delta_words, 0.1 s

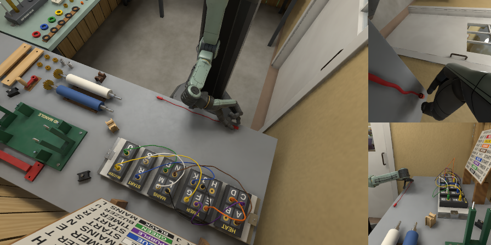R 259 821 361, 54 50 -68, 78 0 63, 12, tips 20 34 148, 20 78 150, 8 52 89, -14 49 80. Base. Camera 852, 2 91 41, 100 -2 0

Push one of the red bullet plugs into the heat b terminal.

R right 3 down 13 near 3 tipaway 0 open 1t500500500i500500500m500500500r500500500 B500500500
